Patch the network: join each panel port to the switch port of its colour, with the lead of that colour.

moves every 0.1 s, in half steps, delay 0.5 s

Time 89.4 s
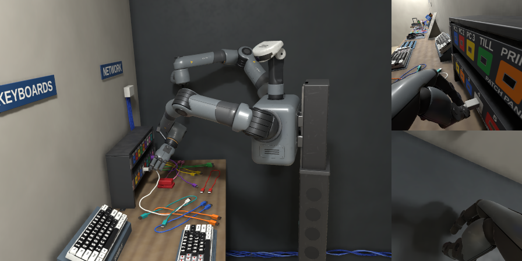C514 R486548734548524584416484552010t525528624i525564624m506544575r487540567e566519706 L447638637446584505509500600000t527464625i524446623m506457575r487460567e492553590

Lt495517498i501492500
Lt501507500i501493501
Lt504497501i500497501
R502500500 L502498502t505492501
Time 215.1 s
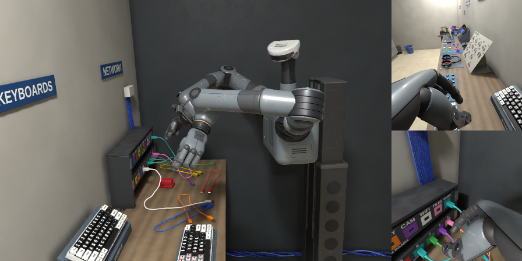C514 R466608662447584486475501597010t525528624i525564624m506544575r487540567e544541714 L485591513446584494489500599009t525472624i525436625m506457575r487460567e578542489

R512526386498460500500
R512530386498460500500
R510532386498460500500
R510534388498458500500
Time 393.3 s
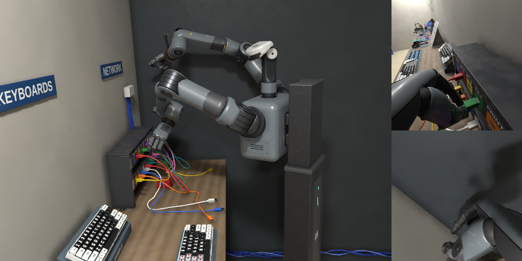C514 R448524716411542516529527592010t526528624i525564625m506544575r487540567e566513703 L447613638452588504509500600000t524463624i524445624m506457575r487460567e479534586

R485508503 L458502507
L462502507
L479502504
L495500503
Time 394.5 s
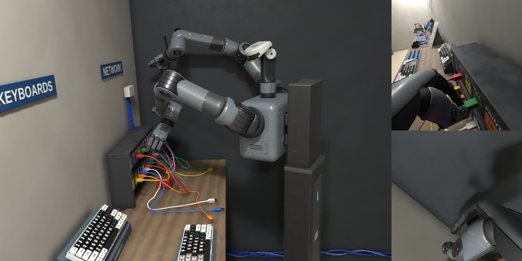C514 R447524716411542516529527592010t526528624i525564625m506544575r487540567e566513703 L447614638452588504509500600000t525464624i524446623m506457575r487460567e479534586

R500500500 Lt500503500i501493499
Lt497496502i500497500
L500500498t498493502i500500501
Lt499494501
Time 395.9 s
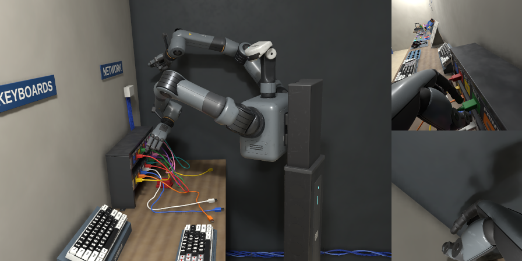C514 R447524716411542516529527592010t526528624i525564625m506544575r487540567e566513703 L446614638452587504509500600009t526472624i525436625m506457575r487460567e479534586

L548468503500504500500
L558476517500524500500
L563486534502544502500
L555500544502554502500e514478502
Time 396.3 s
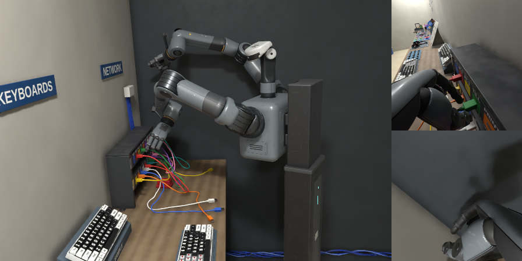C514 R446524716411542516529527592010t526528624i525564625m506544575r487540567e566513703 L446612638452588504509500600009t526472624i525436625m506457575r487460567e480533585

L548512549502558500500e511484506
L544520551502558500500e505492505
L543524553502560500500e503496507
L541522554502558500500
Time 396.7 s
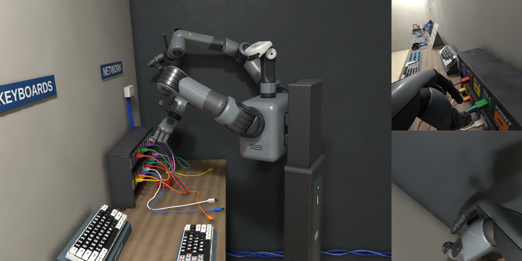C514 R447524716411542516529527592010t526528624i525564625m506544575r487540567e566513703 L456606639452587508516500599009t526472624i525436625m506457575r487460567e482529583

L543522554502558500500
L545526555502558498500
L545528555502558498500
L543532553502558498500
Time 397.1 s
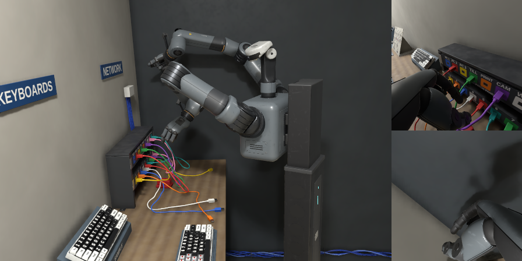C514 R447524716411542516529527592010t526528624i525564625m506544575r487540567e566513703 L467608650459587528555499583009t526472624i525436625m506457575r487460567e484526584

L545534555504558499500
L545538553504558499500e494512513
L546540551502558498500
L544544549502558498500
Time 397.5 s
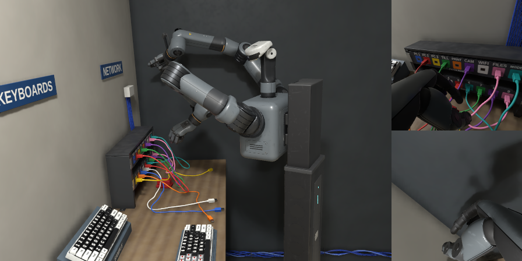C514 R447524716411542516529527592010t526528624i525564625m506544575r487540567e566513703 L477613663475586544585498552009t526472624i525436625m506457575r487460567e484526586

L544546549502558498500
R500500500 L542552546502558498500
L543558542500558498500
L540566538500558498500e488538532
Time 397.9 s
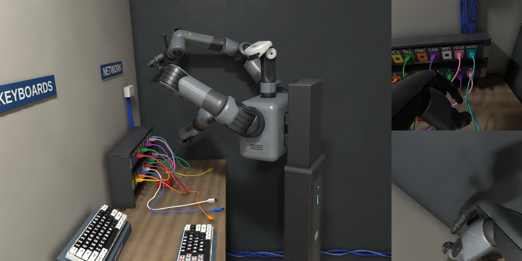C514 R447524716411542516529527592010t526528624i525564625m506544575r487540567e566513703 L487621675497585552599497511009t526472624i525436625m506457575r487460567e482529589

L537570533502556498500e489542537
L526568523500542498500e488548532
L514558513500524498500e488546522
L503534505500510498500
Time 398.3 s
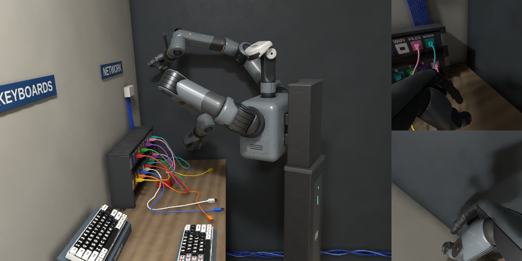C514 R447524716411542516529527592010t526528624i525564625m506544575r487540567e566513703 L498631685520585549595496468009t526472624i525436625m506457575r487460567e480535594

L500512500
L498500500500500500500
hold
hold
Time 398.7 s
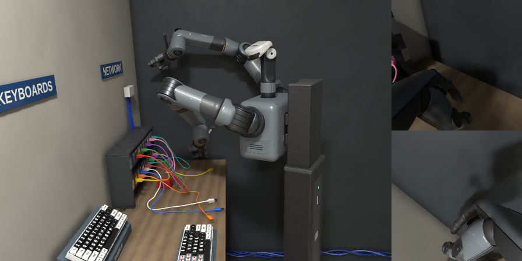C514 R447524716411542516529527592010t526528624i525564625m506544575r487540567e566513703 L507645692539584537575495434009t526472624i525436625m506457575r487460567e477543601

hold
hold
L511506486
L523514472
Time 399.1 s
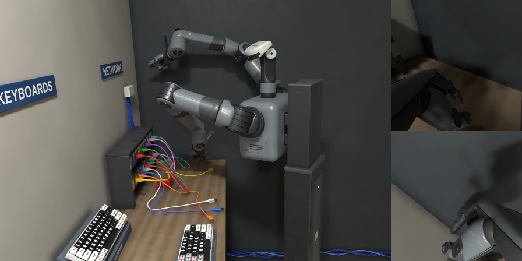C514 R447524716411542516529527592010t526528624i525564625m506544575r487540567e566513703 L508649692541584535571494430009t526472624i525436625m506457575r487460567e476547603

L529522465
L526526466502498500500
L516532479
L506536491
L502530498
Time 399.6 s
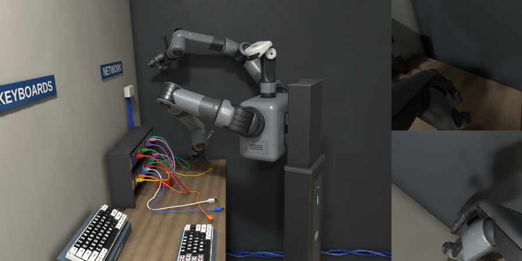C514 R447524716411542516529527592010t526528624i525564625m506544575r487540567e566513703 L509650691541584535572494430009t526472624i525436625m506457575r487460567e476547602

L502520500
L500510500
hold
L500500500
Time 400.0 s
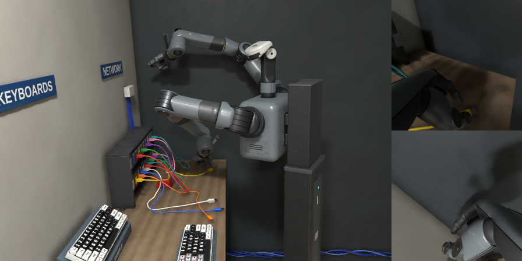C514 R447524716411542516529527592010t526528624i525564625m506544575r487540567e566513703 L514655685541584537572495431009t526472624i525436625m506457575r487460567e473555598

hold
hold
L500502500
L500504500
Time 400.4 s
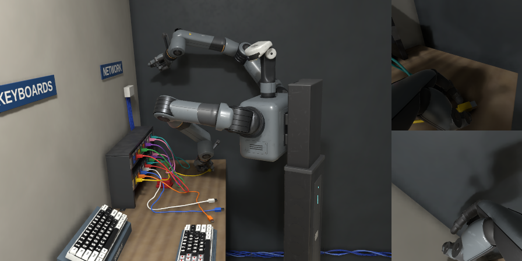C514 R447524716411542516529527592010t526528624i525564625m506544575r487540567e566513703 L514660685541584536572495431009t526472624i525436625m506457575r487460567e472560599

hold
hold
Li500499500
hold
Lt499494500
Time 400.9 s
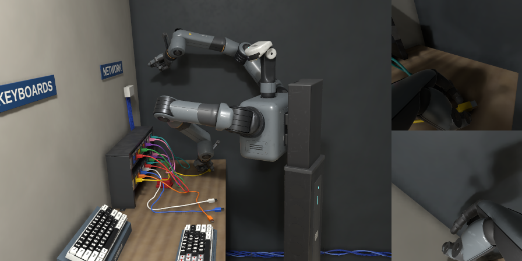C514 R447524716411542516529527592010t526528624i525564625m506544575r487540567e566513703 L514660685541584536572495431009t526472624i525436625m506457575r487460567e472560599

Lt499492501i499511499
Lt500493500i499512497
Li499511497
Lt500494499
Lt500490498
Lt500486497
Lt500483496
